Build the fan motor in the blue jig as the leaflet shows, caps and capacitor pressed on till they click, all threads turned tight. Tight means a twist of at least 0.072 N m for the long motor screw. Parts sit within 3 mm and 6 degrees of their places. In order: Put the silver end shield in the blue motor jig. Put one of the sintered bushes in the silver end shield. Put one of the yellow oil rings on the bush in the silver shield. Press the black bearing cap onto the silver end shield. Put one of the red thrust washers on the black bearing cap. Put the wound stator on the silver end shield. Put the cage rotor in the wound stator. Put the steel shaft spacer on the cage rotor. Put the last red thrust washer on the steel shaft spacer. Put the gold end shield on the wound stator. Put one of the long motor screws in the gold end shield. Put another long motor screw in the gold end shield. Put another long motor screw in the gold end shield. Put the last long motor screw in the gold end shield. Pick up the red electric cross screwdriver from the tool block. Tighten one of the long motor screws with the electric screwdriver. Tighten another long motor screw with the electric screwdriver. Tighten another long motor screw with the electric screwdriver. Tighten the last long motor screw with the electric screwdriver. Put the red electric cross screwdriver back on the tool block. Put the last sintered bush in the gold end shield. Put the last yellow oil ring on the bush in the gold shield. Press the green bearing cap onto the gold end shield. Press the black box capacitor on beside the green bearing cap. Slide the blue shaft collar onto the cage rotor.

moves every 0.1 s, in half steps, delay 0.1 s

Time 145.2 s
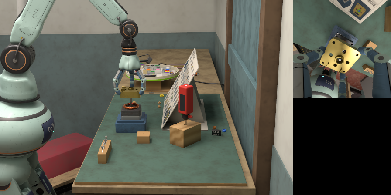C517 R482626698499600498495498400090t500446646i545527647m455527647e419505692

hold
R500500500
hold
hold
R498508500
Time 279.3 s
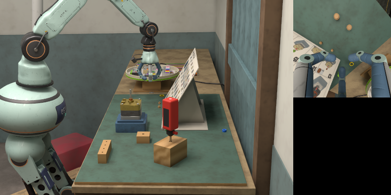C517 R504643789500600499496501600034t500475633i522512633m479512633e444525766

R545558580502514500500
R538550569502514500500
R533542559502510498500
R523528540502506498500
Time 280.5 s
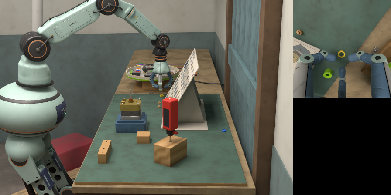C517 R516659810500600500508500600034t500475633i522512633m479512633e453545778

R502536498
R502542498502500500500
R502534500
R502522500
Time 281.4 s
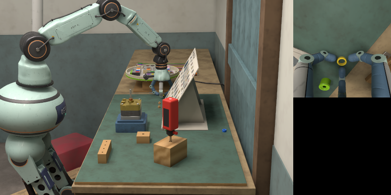C517 R516668810500600501508499600034t500475632i522512632m478512633e456550778

hold
Ri496498500m504498500
Rt500503500i496498500m504498500
Rt500503500i496498500m504498500
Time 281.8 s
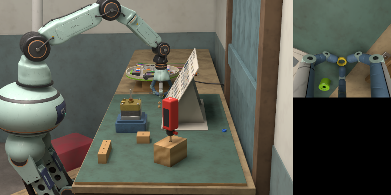C517 R516668810500600501508499600024t500480632i518510632m483510632e456550778

Ri496498500m504498500
Rt500498500i500499500m500499500
Rt500500499i498498498m502498498
R502498500t500502498i496498497m504498497
R502484500
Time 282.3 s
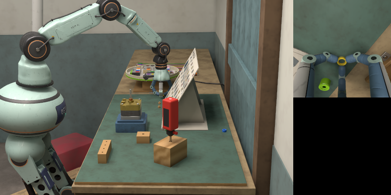C517 R516668810500600501508499600020t500481632i516508632m485508632e456551778

R499468494t500503499
R490456471500498500500i497498498m504498498
R483450442500494500500t500502500i498499500
R476452426500492500500t500503502i499499503m501499503
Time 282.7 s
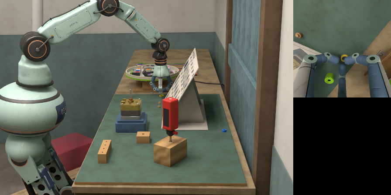C517 R514659804500600501506499600013t500484631i512507630m489507630e453542774

R482470446i499499503m501499503
Rt500503501i498499502m502499502
R500502500t500505500i496498500m504498500
Rt500505500i496498500m504498500
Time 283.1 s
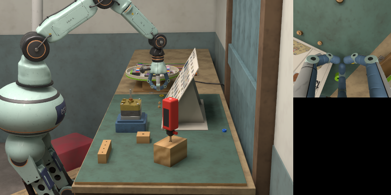C517 R512656797500600501504499600007t500488632i510506633m490506632e451536770

Rt500505500i496497500m504498500
Rt500505500i496497500m504498500
R501502506t500488501i510506500m489506500
R506504521500502500500t500483500i514509500m485508500
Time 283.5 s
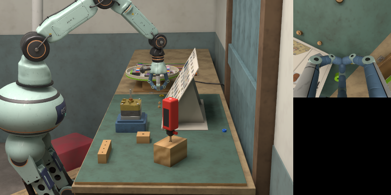C517 R512656797500600501504499600003t500491633i508504633m492505633e451537770

R513508537500504500500i514508499
R516512552500506500500
R516512552500506500500m497502500
R511508537
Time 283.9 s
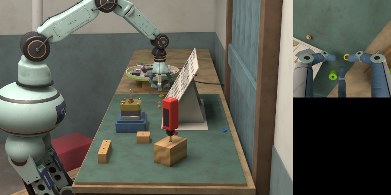C517 R515658807500600500508500600033t500475633i521512632m479512633e453543776

R506504521500502500500
R503502508
hold
hold
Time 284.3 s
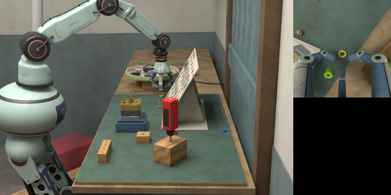C517 R516658810500600500509500600034t500475633i522512632m479512633e453545777

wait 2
R500512500
R500524502
R500536502
R500542502
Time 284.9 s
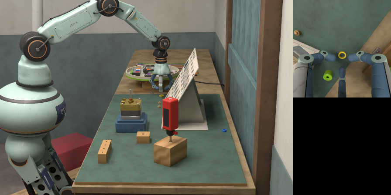C517 R516662810500600500509500600034t500475633i522512632m479512633e455548778

R500534500
R500522500500500498500
R500510500
hold
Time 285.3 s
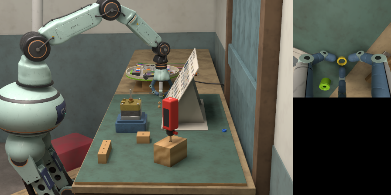C517 R516668810500600500509500600034t500475632i522512632m479512632e456550778

hold
Rt500506500i496498500m504498500
hold
Rm504498500
Rt500503501i496498501m504498501
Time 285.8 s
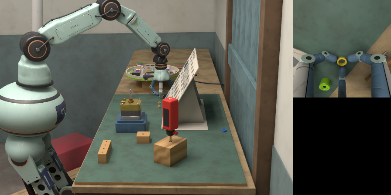C517 R516668810501600500509500600026t500480632i519511632m482511632e456550778

Rm504498501
Rt500502501i496498501m504498501
Rt500501500i500500501m500499500
Rt500501499i498499498m502498498
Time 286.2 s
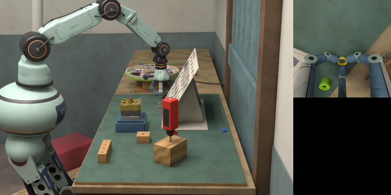C517 R516668810501600500509500600021t500482633i516509633m484509633e456550778

Rt500502498i496498497m504497497
hold
R500494500t500503499i496497498m505498498
R500478500
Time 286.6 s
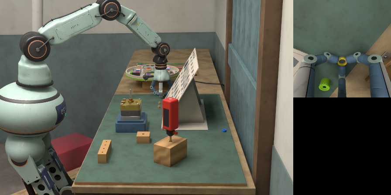C517 R516668810500600500509500600019t500483632i516509631m485508632e456550778

R495462486500498500500
R486454457500496500500
R478450430500494500500
R471450413500492502500
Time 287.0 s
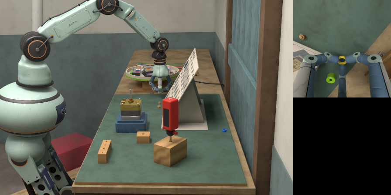C517 R513659802501600500506499600018t500483632i516508632m486509632e452540773

R470452403498490502500
R470454401498490502500
R470456403500492500500
R468456401500492500500
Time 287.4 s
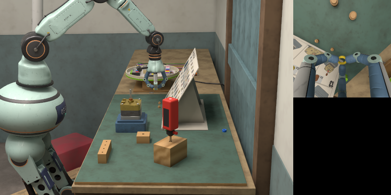C517 R507648780501600501500499600018t500483632i516508632m486509632e446526761

R470458401498490502500
R470458401498490502500m502497498
R470460401498492502500
R468460401498492502500
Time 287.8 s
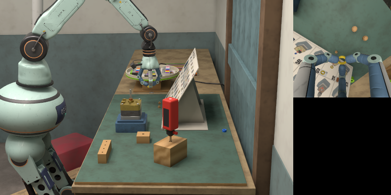C517 R500639759500600500493500600018t500483632i515508632m486508632e438516750

R468460401498490502500
R470462401500490500500
R470464401500492500500
R468462399498492502500
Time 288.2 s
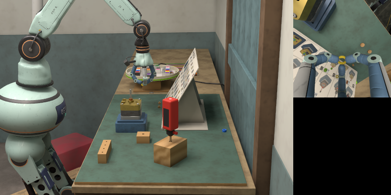C517 R494631737501600501486499599018t500483633i515508632m486508632e429509740

R468462399498490502500
R469464397498490500500
R468468401498492500500
R472472405498492502500
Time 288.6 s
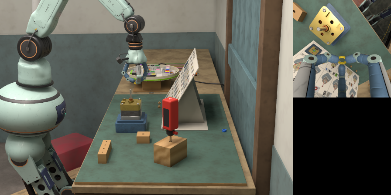C517 R487623715501600501479500598018t500483633i515508632m486508632e421505733

R475478416498492502500
R480486434
R486496457500496500500
R494510477
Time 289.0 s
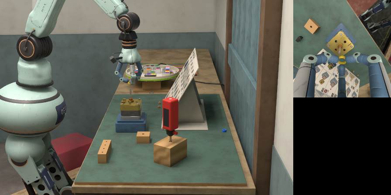C517 R482620701500600501475499597018t500483633i515508632m486508632e419504729

R499514492
hold
hold
hold
Rt500503497i498498499
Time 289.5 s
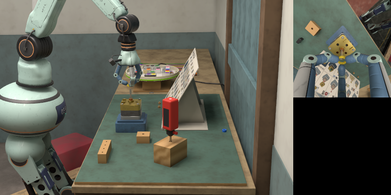C517 R482622700500600500474500597018t500483633i515508632m486508632e420505728

hold
hold
R500512498
R502526498
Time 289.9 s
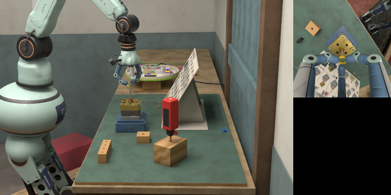C517 R482622699500600500474500597018t500483631i516508632m485507632e420505728

R502538498
R502542500
R500534500
R500520500
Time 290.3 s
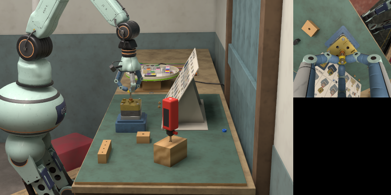C517 R482630699500600501474499597018t500483631i516508632m485507632e424508726

R500510500
Rt500502499i496498498m504499498
R500500500
hold
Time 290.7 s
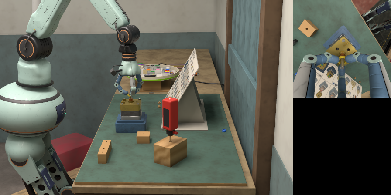C517 R482632699500600500474500597018t500483631i516508632m485508632e425509725

hold
Ri496498497
R500504500
R502508500
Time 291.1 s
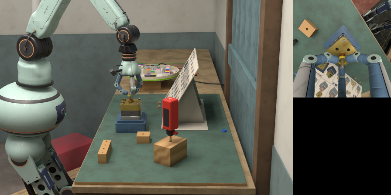C517 R482632699500600500474500597018t500483631i516508632m486508632e425509725

R502510502
R500508502
R500508500
R500508500i495498497
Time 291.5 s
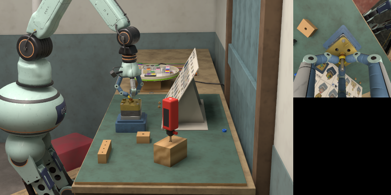C517 R482634699500600500474500597018t500483631i516508632m486508632e426510725

R500510500
R500510500
R500508500
R500506500
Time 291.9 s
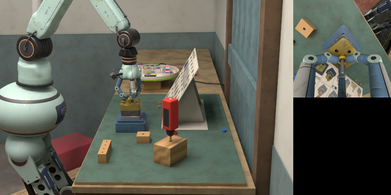C517 R482636699500600500474500597018t500483631i516508632m486508632e427511724

R500504500
hold
hold
Rt500501500i496498498m503499499
Ri499499499m501500499
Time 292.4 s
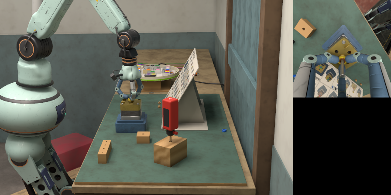C517 R482637699500600500474500597018t500483631i516508632m486508632e428511724

Rt500499500i501501500m499501500
R500498500t500497500i503502500m497502500
R500486500t500495500i504503500m496502500
R500470500m495503500
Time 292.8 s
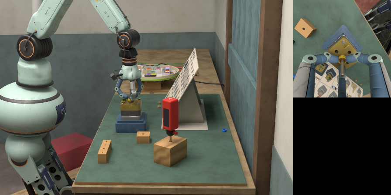C517 R482635699500600500474500597023t500480632i518510632m483509632e427510725

R500454500
R500444500t500498501
R500454500
R500472500
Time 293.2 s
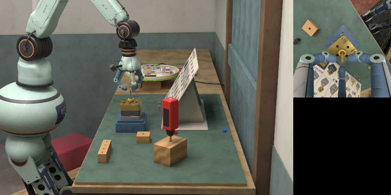C517 R482625699500600500474500597030t500477632i520511632m480511632e422506727

R500488500
hold
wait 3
Rt500498502i502502503m498501503
Rt500485510i513508511m487507511
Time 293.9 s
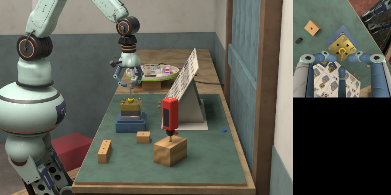C517 R482623699500600500474500597031t500477633i520511633m480512633e421506727

Rt500465516i531518517m469518517
Rt500452512i544525512m456526512
Rt500456504i539523504m461523504
Rt500473498
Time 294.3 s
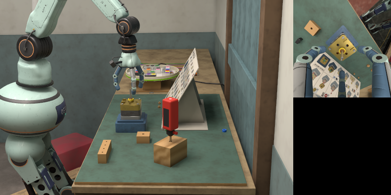C517 R482624699500600500474500597125t500430649i561535649m439535649e421506727

Ri510506497
hold
hold
R500484502500504500500t500512500i490494500m510494499
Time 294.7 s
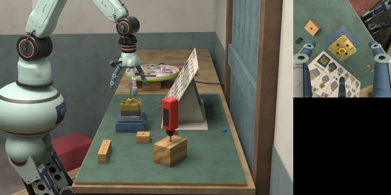C517 R482624699500600500474500597142t500418647i571541647m429541647e421506727

R499468510500510500500t500513500i490494500
R501456536498516500500t500512500i490494500
R502452566498522500500t500507499i491495499m508495499
R506456591500524500500t500505500i491495500m510494500
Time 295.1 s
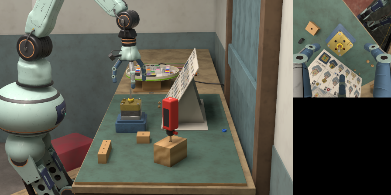C517 R483615707501600499486501599119t500433647i558534647m441534647e415502732

R511466601502526500500t500505500i491495500m510494500
R519472604500528498500t500505500i490494500m511494500
R523476604500528498500t500507500i490494500m510494500
R529478605502528498500t500508500i490494500m510494500
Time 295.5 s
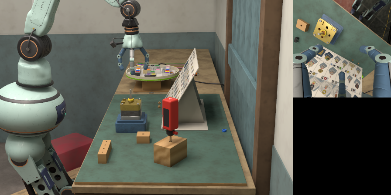C517 R486608729501600498506502600096t500439647i547527647m453527647e412500740

R535482603502528498500t500508500i490494500m510494500
R542484602502526500500t500508500i490494500m510494500
R546486600502526500500t500508500i490494500m511494500
R550488599502528498500t500508500i489494500m511494500
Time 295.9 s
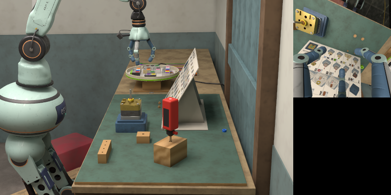C517 R495604751501600498526502596072t500449647i535520647m465520647e417502746

R554492595500528498500t500511500i490494500m510495500
R558496591500528498500t500512500i495497500m505497500
R562498592502528498500t500512500i496498500m503498500
R567502590502528496500t500509500i499499500
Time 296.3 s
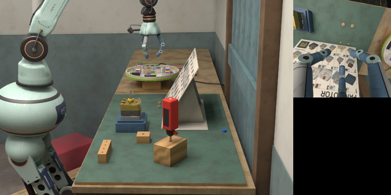C517 R507603772502600497546502589050t500463647i527516647m473515647e427508754

R569506586502528496500t500503499i494496498m506497498
R569514582502528498500t500504500i499500500m501500500
R572520578500526498500t500503499i497498499m503498499
R572532574500526496500t500506499i494497498m505497498
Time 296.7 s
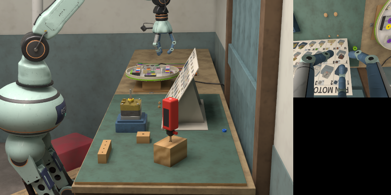C517 R522605790502600497564501577042t500469646i524514646m476514646e441522764

R568546570502526496500t500502500i502501500m498501500
R561564559502528496500i503502501m497502501
R552580549500528496500
R539594533500526496500
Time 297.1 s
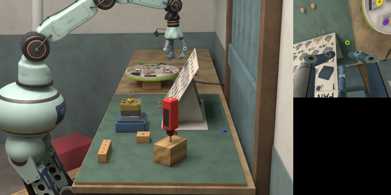C517 R535619804503600496578500562042t500471646i525514646m475514646e454543773

R526604520502526496500
R515608511502528496500
R510604505500526496500
R504590502500522498500
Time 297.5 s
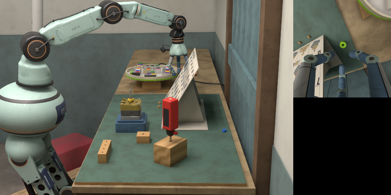C517 R539641807504600496589498545043t500471646i525515647m475515646e459557776

R502572500502518498500
R500550498502512498500
R500530498500508498500
R500514500
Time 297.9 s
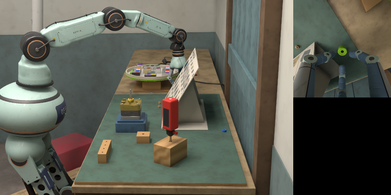C517 R539653807504600496593497536043t500471646i525515647m475515646e461563777

hold
hold
hold
hold
R500510500
